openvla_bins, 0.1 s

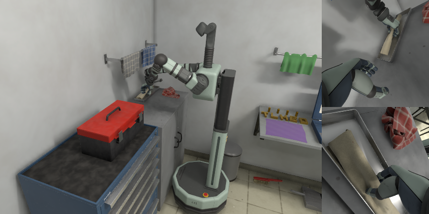R -141 -150 2158, -56 71 42, 78 62 0, 7, tips 13 23 105, 17 44 106, 2 42 107, -10 56 102. L -117 -116 1842, -1 90 43, 70 32 -64, 51, tips 13 -8 104, 17 -71 105, 3 -71 105, -11 -71 102. Base. Camera 1734, 2 -90 -44

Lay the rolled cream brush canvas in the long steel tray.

129 128 128 128 128 128 0 128 128 128 128 128 128 128 128 128 128 128 128 128 128 128 128 128 128 160 128 128 128 128 128 128 128 128 128 128 128 128 128 128 128
